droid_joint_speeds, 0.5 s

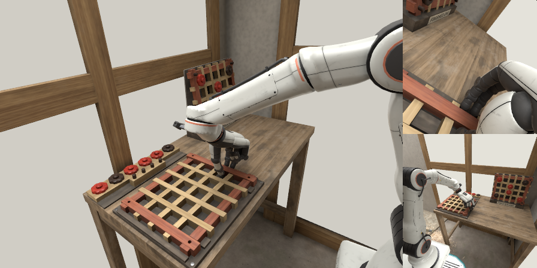R joints -1 14 106 -68 85 93, 572 -142 45, 2 -7 -100, -12 -99 7, 33, tips 21 40 176, 34 94 178, 9 94 178, -14 58 91, -31 56 82. Torso joints 342. Base. Camera 250 480 524, 50 -75 -44, -84 -53 -6

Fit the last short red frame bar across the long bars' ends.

[0.02, -0.02, -0.13, 0.07, 0.09, -0.20, 0.76, 0.000, 0.000, 0.000, 0.000, 0.000, 0.000, 0.000, 0.000, 0.000, 0.000, -0.002, 0.001, 0.000, 0.000, 0.003, 0.000, 0.000, 0.000, 0.000]
